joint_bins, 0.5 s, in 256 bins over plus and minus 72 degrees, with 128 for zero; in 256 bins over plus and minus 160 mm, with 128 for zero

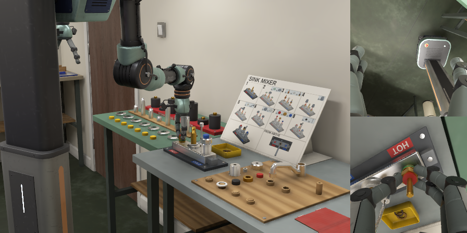R joints 0 -4 86 -4 -87 -38, 418 -211 64, 0 0 -100, 79 61 0, 14, tips 0 -16 144, 12 15 146, -12 15 146. L joints -43 141 119 -70 30 -52, 411 362 322, 0 0 -100, 0 -100 0, 126, tips 0 75 145, 12 -74 147, -12 -74 147. Torso joints 944. Base. Camera -973 -981 531, 84 48 -24, 50 -87 0

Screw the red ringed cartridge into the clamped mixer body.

128 128 128 128 127 135 0 128 130 125 128 126 126 128 126 126 128 128 128 128 128 128 255 128 128 128 128 128 128 128 128 128 128 128 128 128
